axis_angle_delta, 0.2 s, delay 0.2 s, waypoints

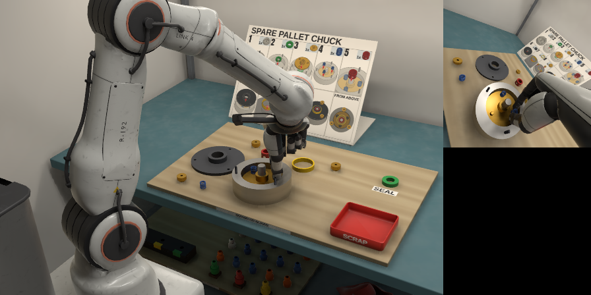R 572 -64 64, 0 0 -100, 85 53 0, 1, tips 22 49 176, 23 82 178, 9 62 94, -14 58 84, -30 57 75. Base. Camera -450 -595 776, 72 49 -49, 53 -85 -6

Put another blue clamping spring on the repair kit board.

position: -0.1 0.0 1.0; rotation: -0.25 0.16 0.96 0.6; gripper: 0.0; thumb: 0.0 0.6 -0.2; index: 0.1 -0.6 -0.2; middle: 0.0 0.0 -0.3; ring: -0.1 0.1 -0.2; little: 0.0 0.1 -0.2
base: 0.0 0.0 0.0
